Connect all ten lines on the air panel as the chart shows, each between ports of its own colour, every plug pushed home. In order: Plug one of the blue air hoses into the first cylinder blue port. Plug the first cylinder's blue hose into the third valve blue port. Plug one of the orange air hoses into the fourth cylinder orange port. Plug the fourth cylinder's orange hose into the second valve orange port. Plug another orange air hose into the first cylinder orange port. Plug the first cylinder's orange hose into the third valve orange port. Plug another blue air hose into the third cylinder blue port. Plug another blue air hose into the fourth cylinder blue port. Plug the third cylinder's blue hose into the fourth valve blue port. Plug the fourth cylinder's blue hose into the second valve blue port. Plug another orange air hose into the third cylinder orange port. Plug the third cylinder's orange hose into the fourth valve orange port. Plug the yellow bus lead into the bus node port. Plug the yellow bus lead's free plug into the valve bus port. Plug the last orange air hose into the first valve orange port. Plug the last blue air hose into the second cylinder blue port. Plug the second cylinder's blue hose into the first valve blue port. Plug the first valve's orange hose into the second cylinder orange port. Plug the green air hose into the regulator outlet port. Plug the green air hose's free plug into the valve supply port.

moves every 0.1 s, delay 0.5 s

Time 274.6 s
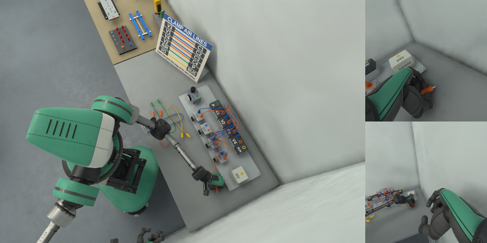C568 R474777237526571566597481483013t517527607i517567608m506543574r490541566l478539560e354761205 L555860289505595470401501486006t517469607i518442609m506454563r490456555l478458550e472818365

Lm500501504r500500503l500500502
L500499501499500500500i500501500
L500500501496500500500r500500502
L499500502492500499500m500500501r500501501l500500502
L499500502489500499500r500501501
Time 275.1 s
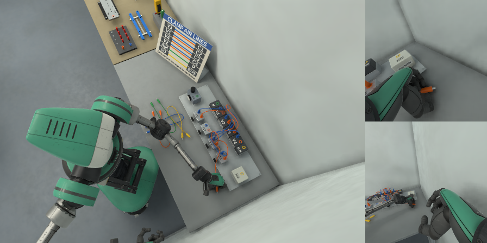C568 R474777237526571566597481483013t517527607i517567608m506543574r490541566l478539560e354761205 L555860289505595470401501486011t517471607i517435608m506456571r490459562l479460556e472818365

L500500501488500499500r500501501
L501500501490500499500
L499500501493500499500
hold
hold
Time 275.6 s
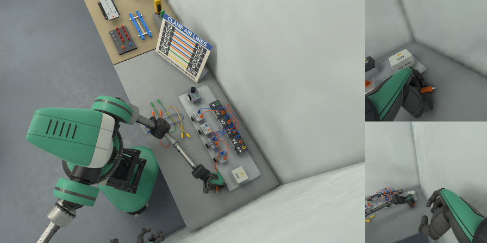C568 R474777237526571566597481483013t517527607i517567608m506543574r490541566l478539560e354761205 L554859289506592462401500486009t517470607i518436608m506457574r490459565l478461559e471819367

hold
hold
Lt500495500i500505500
hold
Li501505500
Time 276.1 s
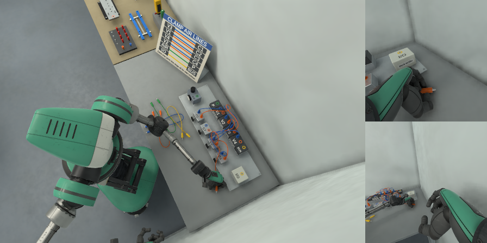C568 R474777237526571566597481483013t517527607i517567608m506543574r490541566l478539560e354761205 L554859289507587451401500486009t517470607i518436608m506457574r490460566l478461559e468823372

Li501505500
Lt501500498i501504498
L500501500t501490494i502512493m500500497r500500498l501500498
Lt503481488i504518487r500500497
Lt503479487i505520486m500500497l501500497
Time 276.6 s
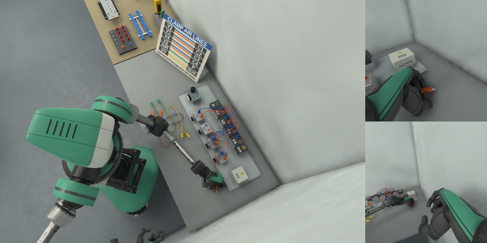C568 R474777237526571566597481483013t517527607i517567608m506543574r490541566l478539560e354761205 L554859289507587451401500486003t517466607i518440608m506457574r490460566l478461559e468823372

L500500500t502482490i504517490m500500497r500500497
L500501500t501487493i503513493m500500497r500500497l501500498
Lt500490495i502511495m500500497r500500497l500500498
Lt500489494i502511494m500500497r500500497l500500498
Lt501487493i503513493m500500497l500500498
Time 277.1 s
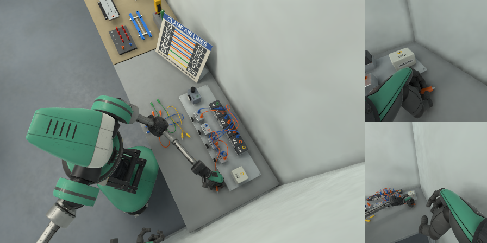C568 R474777237526571566597481483013t517527607i517567608m506543574r490541566l478539560e354761205 L555860289507587451401500486001t518466606i518443607m506456572r490460564l479461558e468823371

Lt501485491i503515491m500500497r500499497l500499498
Lt501483490i504516490m500500497l500499498
Lt501480488i504518488m500499498
Lt502478486i505520486m500499498r499499499l500499499
Lt502477485i505521485m500499499l500499499
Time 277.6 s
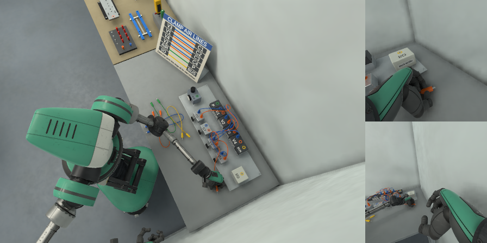C568 R473777237526571566597481483013t517527607i517567608m506543574r490541566l478539560e354761205 L555859289507587451401500486001t519466607i518443608m507456567r491460559l479460554e468823371

Lr499498499
L500499500
L500497500
L501492501t502479486i505520486
L501484502501501500500t501483490i504517489m500499499r500499499l500499499
L503476505505503500500t501487493i503513492
L506470510510505501500t500488494i502512493
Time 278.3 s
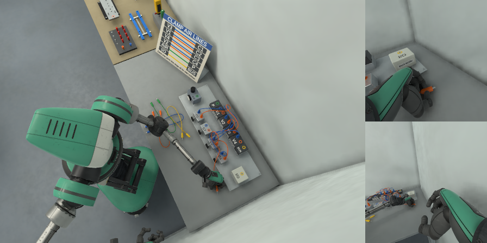C568 R473777237526571566597481483013t517527607i517567608m506543574r490541566l478539560e354761205 L555859289507587451401500486001t519465607i518443608m507455563r490458556l478458551e468823371

L511465516516508501500
L514463521521511501500t500488493m500501500
L516462524525512500500i494510493
L516462526526513499500
L516462526526513498500t504486492i497513492m500500501r500500501l501501501
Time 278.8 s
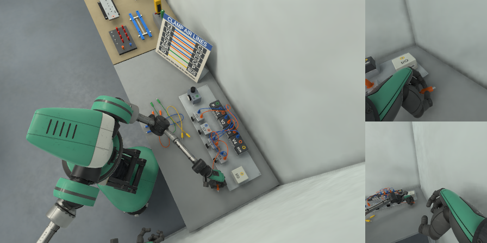C568 R474777237526571566597481483013t517527607i517567608m506543574r490541566l478539560e354761205 L555852290506589455401500488001t518465607i518444609m506454562r490457555l478457550e470821372

L515462526526513497500t503488493i502513492
L515463526526513495500
L515465527526513494500
L516470530526513493500t502487493i498513491
L517477533525513491500t503488494i497512492
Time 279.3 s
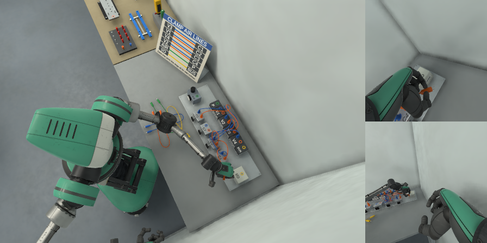C568 R474777237526571566597481483013t517527607i517567608m506543574r490541566l478539560e354761205 L563833304500600493400501509001t516465607i518443609m507455562r490457555l478457550e481806371

L519486537524513490500e504490521
L520493539524513489500i502512492
L521500541523513488500
L520506541523513487500
L519512540521513487500t502486493i503513492
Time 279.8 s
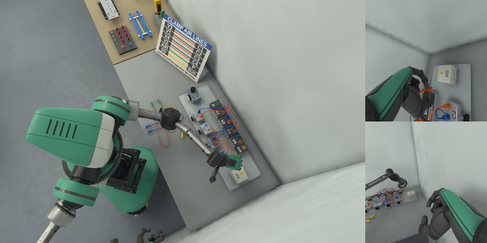C568 R474777237526571566597481483013t517527607i517567608m506543574r490541566l478539560e354761205 L571815320513592538405500532001t516465607i521444610m506455563r490457556l478458551e487791371

L518519537519512487500t502487493i502512492
L516525531516510488500t502486493i503513492
L513529524512508491500
L511528518507505494500t502488493i498512492
L509524513503502497500
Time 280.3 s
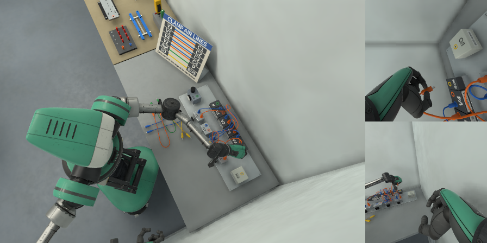C568 R474777237526571566597481483013t517527607i517567608m506543574r490541566l478539560e354761205 L583813342542563565416500554001t517466607i518444609m506455563r490457556l478458551e487790384

L506518509501501499500
L504511505
L502505503e501498500
L501502501
hold
